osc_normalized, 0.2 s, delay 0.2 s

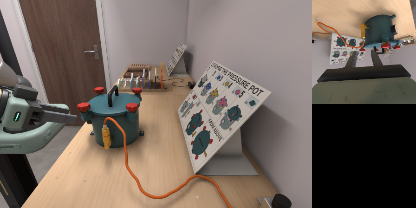R 392 -264 197, 61 61 -51, -71 70 -1, 42. Base. Camera 616 -623 396, 0 91 -42, 100 1 1

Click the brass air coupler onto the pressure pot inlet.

[-0.004, -0.002, 0.005, -0.004, 0.004, -0.003, 0.23, 0.000, 0.000, 0.000]
